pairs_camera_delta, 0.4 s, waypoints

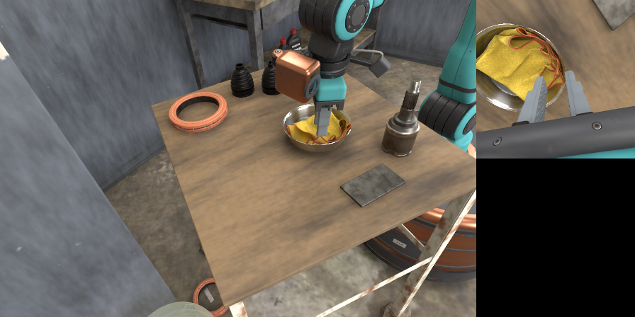R 167 -68 619, 10 71 70, -5 70 -71, 25. Camera 1297, -13 -71 -69

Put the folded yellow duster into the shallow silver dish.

position x=+9 y=+7 z=+4 rotation rx=+3.2 ry=+0.4 rz=+16.6
